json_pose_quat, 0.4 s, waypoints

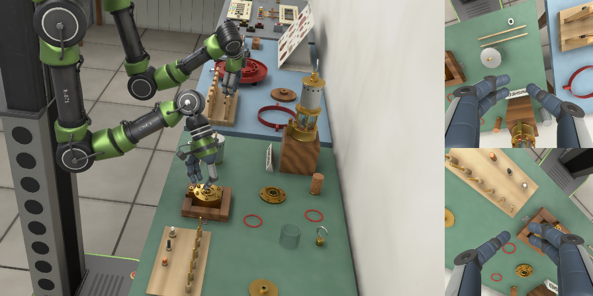R 436 -193 1044, 0 0 -100, -70 71 0, 27, tips 0 -22 145, 12 22 146, -12 22 146. L 484 292 1107, 0 0 -100, 34 94 0, 25, tips 0 20 143, 12 -22 145, -12 -22 145. Base. Camera 532 -1344 1901, -3 84 -54, 99 9 8
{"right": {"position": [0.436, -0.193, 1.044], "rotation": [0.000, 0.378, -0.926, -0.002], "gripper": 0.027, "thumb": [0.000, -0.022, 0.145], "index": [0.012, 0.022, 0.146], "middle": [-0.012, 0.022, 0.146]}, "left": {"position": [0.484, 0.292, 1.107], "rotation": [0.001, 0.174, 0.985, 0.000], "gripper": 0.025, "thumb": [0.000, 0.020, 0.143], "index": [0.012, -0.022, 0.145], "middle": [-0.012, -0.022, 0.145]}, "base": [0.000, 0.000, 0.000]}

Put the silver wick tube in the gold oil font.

{"right": {"position": [0.415, -0.204, 1.014], "rotation": [0.000, 0.357, -0.934, -0.001], "gripper": 0.014, "thumb": [0.000, -0.013, 0.143], "index": [0.012, 0.014, 0.145], "middle": [-0.012, 0.014, 0.145]}, "left": {"gripper": 0.029, "thumb": [0.000, 0.023, 0.145], "index": [0.012, -0.023, 0.146], "middle": [-0.012, -0.023, 0.146]}}
